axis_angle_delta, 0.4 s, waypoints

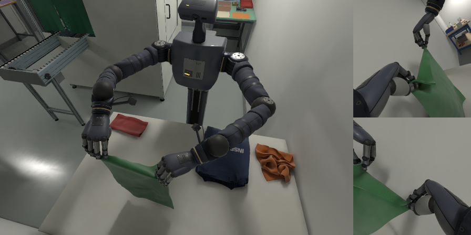R 775 -135 1251, 47 5 -88, 79 43 44, 0, tips 15 39 125, 23 52 126, 4 52 126, -12 47 121, -28 49 109. L 752 61 1190, 37 -44 -82, -52 63 -58, 0, tips 20 -44 124, 22 -57 127, 4 -45 124, -12 -47 121, -28 -49 109. Base. Camera 960 198 1767, -62 -23 -75, -33 94 -1

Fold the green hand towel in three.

right position: -1.1 -0.1 -2.4; rotation: -0.12 0.99 0.00 1.2; thumb: 0.5 3.7 -1.9; index: -0.4 -2.2 -1.0; middle: 0.1 -1.1 -0.7; ring: 0.0 0.0 0.0
left position: -1.0 -0.1 -3.6; rotation: 0.23 0.34 -0.91 2.4; thumb: 0.0 -3.2 -1.8; index: -0.3 2.4 -1.1; middle: 0.2 0.8 -0.5; little: 0.0 -0.1 0.0
base: 0.0 0.0 0.0
